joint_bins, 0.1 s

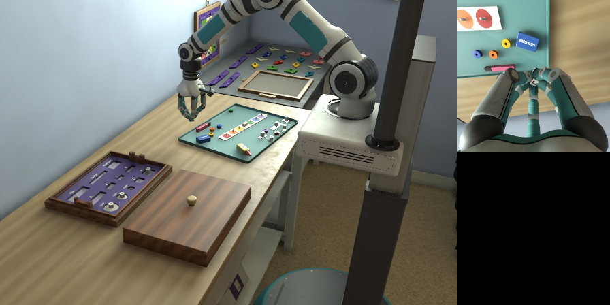R joints 13 48 86 -1 46 -31, 654 -136 107, 0 -1 -100, 94 33 -1, 8, tips 0 -12 146, 13 -4 147, 7 10 146, -8 10 146, -12 -4 146. Torso joints 733. Base. Camera -74 1402 866, 30 -83 -48, -93 -37 4

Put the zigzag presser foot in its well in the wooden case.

119 128 128 129 128 146 0 128 128 128 128 128 128 128 128 128 128 128 128 128 128 128 128 128 128 128
